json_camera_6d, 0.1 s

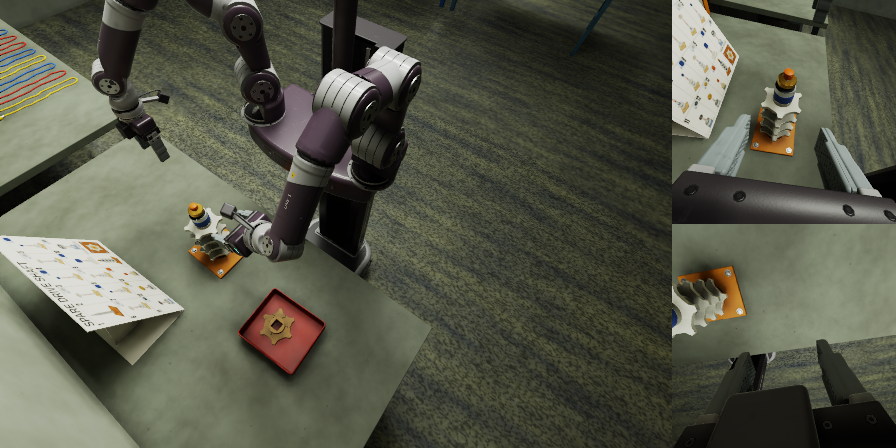R -517 -212 907, -3 53 85, -81 -51 29, 70. L -253 8 764, -68 -14 72, 59 -68 44, 72. Base. Camera 1001, 4 -52 -85
{"right": {"position": [-0.517, -0.212, 0.907], "rotation": [-0.587, 0.675, -0.447, -0.809, -0.510, 0.292], "gripper": 0.070}, "left": {"position": [-0.253, 0.008, 0.764], "rotation": [-0.425, -0.724, -0.543, 0.592, -0.676, 0.438], "gripper": 0.072}, "base": [0.000, 0.000, 0.000]}

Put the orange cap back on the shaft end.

{"right": {"position": [-0.533, -0.229, 0.917], "rotation": [-0.596, 0.675, -0.435, -0.802, -0.524, 0.286], "gripper": 0.070}, "left": {"position": [-0.253, 0.008, 0.765], "rotation": [-0.425, -0.724, -0.543, 0.592, -0.676, 0.438], "gripper": 0.072}, "base": [0.000, 0.000, 0.000]}
